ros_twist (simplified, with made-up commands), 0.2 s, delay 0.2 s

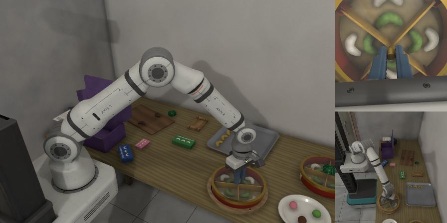R 385 -506 60, 1 0 -100, -90 43 -1, 13. Base. Camera -420 -696 835, 74 45 -51, 50 -87 -4

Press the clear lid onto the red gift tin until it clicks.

twist: {linear: {x: 0.001, y: 0.000, z: -0.013}, angular: {x: 0.00, y: 0.00, z: 0.00}}
gripper: {position: 0.026}
cmd_vel: {linear: {x: 0.000, y: 0.000}, angular: {z: 0.00}}
